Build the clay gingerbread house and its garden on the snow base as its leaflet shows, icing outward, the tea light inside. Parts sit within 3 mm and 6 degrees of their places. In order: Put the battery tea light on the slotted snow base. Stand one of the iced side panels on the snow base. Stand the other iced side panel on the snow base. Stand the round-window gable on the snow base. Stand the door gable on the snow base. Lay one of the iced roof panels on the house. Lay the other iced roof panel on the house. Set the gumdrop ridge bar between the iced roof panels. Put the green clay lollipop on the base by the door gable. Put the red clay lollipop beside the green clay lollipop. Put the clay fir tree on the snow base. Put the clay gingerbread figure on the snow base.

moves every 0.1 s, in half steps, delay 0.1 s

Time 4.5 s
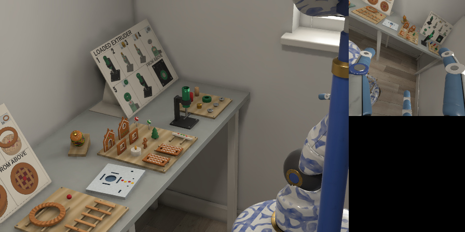C529 R602709614424545546554504584142t500418647i571541647m429541647e609634533

hold
R500498500t500506500i495497500m505497500
R500496500t500512500i490494500m510494500
Rt500511500i490494500m510494500
Rt500509499i491495499m509495499
Rt500506500i491495500m509495500
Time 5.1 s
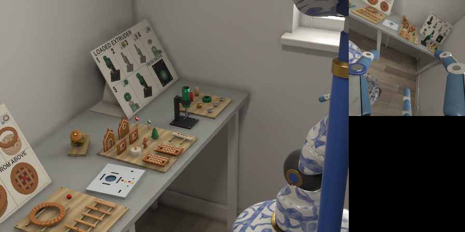C529 R603709614424545547554504584126t500429647i561535647m439535647e609633533

Rt500505500i490495500m510495500
Rt500506500i490494500m510494500
Rt500507500i490494500m510494500
Rt500508500i490494500m510494500
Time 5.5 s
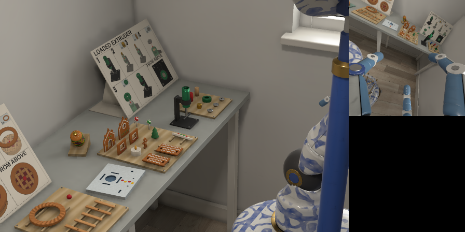C529 R603709614424545547554504584106t500436647i551530647m449530647e609633533

Rt500508500i490494500m510494500e492492514
Rt500508500i490494500m510494500e487488520
Rt500508500i490494500m510494500
Rt500508500i489494500m511494500
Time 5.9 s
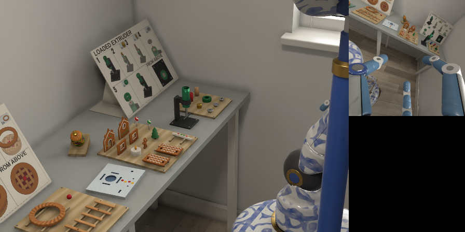C529 R602709614424545546554504584078t500447647i538522647m462522647e607632535

Rt500511500i495497500m505497500
Rt500512500i495497500m505497500
Rt500512500
Rt500504499i493496498m507496498
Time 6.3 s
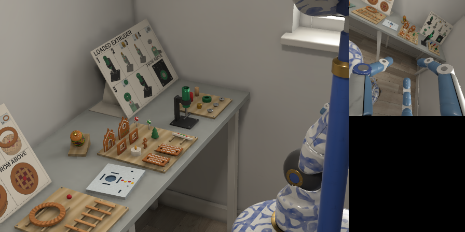C529 R602709614424545546554504584056t500460647i529517647m471517647e607632536

Rt500514496i481489492m519489492 B503498501
Rt500502499i498499499m502499499 B510494502
R499500503t500510498i493496498m507496498 B519488505
Rt500497502i511506504m489506504 B529483507
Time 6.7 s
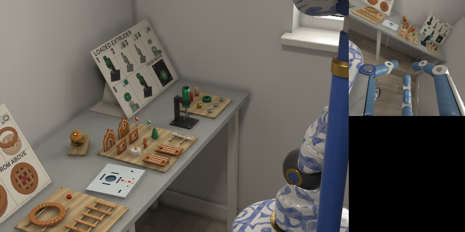C529 R602709616424545546554504584028t500472645i517510643m483510643e606632538

Rt500497502 B537478509
B543474510
B548471512
B552469513
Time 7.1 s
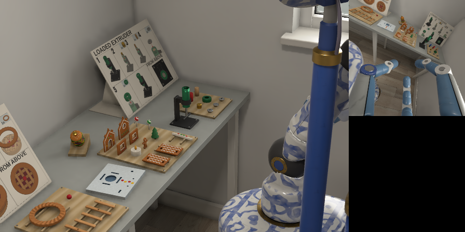C529 R592709632423545544551504586044t500469647i526515646m474515646e599632554

B552469513
B550470512
B547472511
B542475510
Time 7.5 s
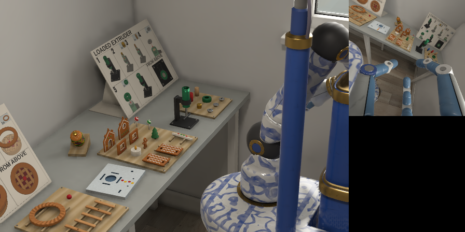C529 R578709656421545541548504588046t500469647i527516647m473515647e588632578

B535479508
B526484506
B516490504
hold
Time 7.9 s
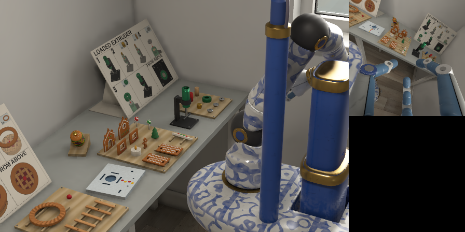C529 R568709670420545539546504589046t500469647i527516647m473516647e579632594

hold
hold
hold
R500502500
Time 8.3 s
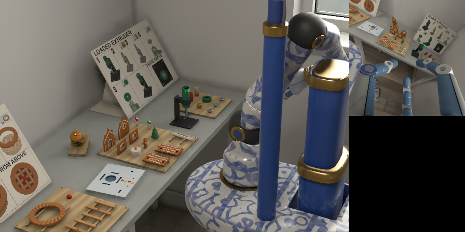C529 R567709673420545539546504589046t500469647i527516647m473516647e579632595

R500510500e500510500
R500522500e498522501
R500526500e497528499
R500518500e497522499
